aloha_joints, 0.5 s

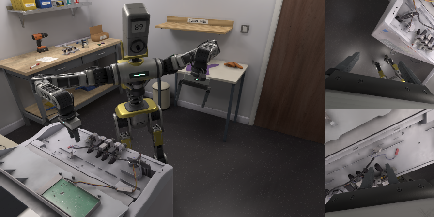R joints 118 73 -110 99 -77 100 -93, 393 -394 108, -10 2 -99, -88 -47 8, 33. L joints 125 32 -107 78 -53 85 -169, 503 127 238, 7 -28 -96, -53 -82 20, 110. Torso joints 467. Base. Camera 1273 -297 726, -80 30 -52, 36 93 -2
[2.179, 0.562, -1.873, 1.354, -0.930, 1.476, -2.942, 1.00, 2.064, 1.270, -1.925, 1.723, -1.352, 1.753, -1.615, 0.30, 0.467, 0.000, 0.000, 0.000]

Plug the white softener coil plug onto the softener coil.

[2.178, 0.562, -1.874, 1.354, -0.931, 1.475, -2.942, 1.00, 1.960, 1.116, -1.993, 1.255, -1.178, 1.819, -1.656, 0.30, 0.468, 0.000, 0.000, 0.000]
